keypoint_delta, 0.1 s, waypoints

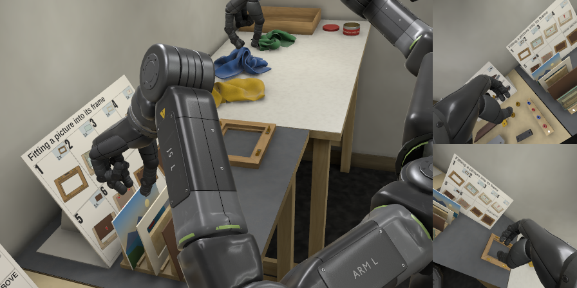R 46 369 1071, 8 100 -3, -92 9 39, 20, tips 15 30 124, 24 65 125, 6 64 125, -10 40 66, -22 39 60. L -149 419 600, 0 100 0, 91 0 -42, 20, tips 15 -30 124, 24 -65 125, 6 -64 125, -10 -40 66, -22 -39 60. Base. Camera 754, -3 51 86, 100 6 0

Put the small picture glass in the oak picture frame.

R482535446496500502504499499t500500500i500500500m500501500r500500500l501500500 L500501500503499499495499502t500500500i500500500m501500500r500500500l501500500 B500500500
